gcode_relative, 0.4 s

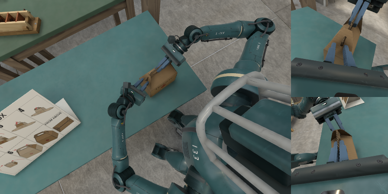R 368 -216 185, 38 78 -50, 89 -45 -2, 3. L 407 -137 149, -11 -90 -42, -99 13 0, 21. Base. Camera 261 83 833, 15 -22 -96, -89 -45 -4

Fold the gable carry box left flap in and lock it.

T1 G91 G1 X0.1 Y-0.3 Z0.2 A-0.3 B-0.1 C0.2 S0.0
T2 G91 G1 X6.1 Y13.1 Z3.0 A0.0 B0.0 C0.0 S21.3
